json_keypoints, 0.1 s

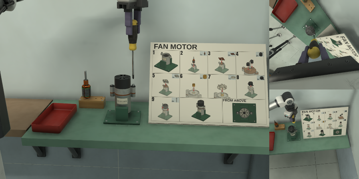R 696 -362 324, -1 0 -100, 85 -53 0, 33. Camera -285 -422 472, 94 5 -34, 6 -100 0
{"arm": {"points": [696.9, -362.5, 444.1, 673.9, -348.4, 324.2, 718.6, -376.3, 324.0]}}

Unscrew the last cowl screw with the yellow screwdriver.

{"arm": {"points": [696.9, -361.8, 457.1, 685.5, -342.6, 337.2, 707.3, -380.3, 337.0]}}
